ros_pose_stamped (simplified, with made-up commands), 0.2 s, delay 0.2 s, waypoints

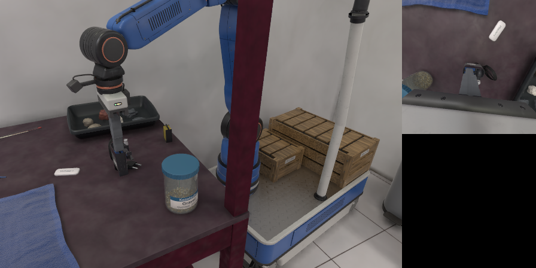R 860 27 95, 0 1 -100, -13 -99 -1, 0. Camera 1099 723 528, -53 -69 -49, -80 60 1
pose: {position: {x: 0.8602, y: 0.0274, z: 0.0954}, orientation: {x: -0.998, y: 0.066, z: 0.000, w: 0.004}}
gripper: {position: 0.0000}

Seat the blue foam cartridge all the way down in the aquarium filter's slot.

pose: {position: {x: 0.8444, y: 0.0297, z: 0.1527}, orientation: {x: -0.998, y: 0.067, z: -0.004, w: 0.002}}
gripper: {position: 0.0400}
